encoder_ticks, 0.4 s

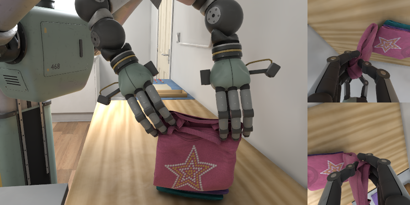R joints 125 3 -132 73 -69 29 -129, 666 -116 214, 21 -19 -96, 20 -95 24, 4, tips 0 -5 142, 23 6 144, 0 17 148, -23 12 146. L joints 128 -13 -108 100 -69 -5 131, 520 -149 213, 62 -7 -78, -20 95 -25, 4, tips 0 5 142, 23 -6 144, 0 -17 148, -23 -7 145. Torso joints 666. Base. Camera 687 -608 398, -37 89 -27, 92 39 3
3475,2078,547,2877,1266,2379,579,4,0,-5,142,23,6,144,0,17,148,-23,12,146,3508,1900,820,3191,1268,1991,3536,4,0,5,142,23,-6,144,0,-17,148,-23,-7,145,666,0,0,2048

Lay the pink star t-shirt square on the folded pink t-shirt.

3461,2056,560,2877,1268,2367,609,0,0,2,138,23,6,144,0,4,143,-23,6,144,3511,1929,804,3250,1281,1970,3562,0,0,-3,139,23,-5,143,0,-5,143,-23,-5,143,667,0,0,2048
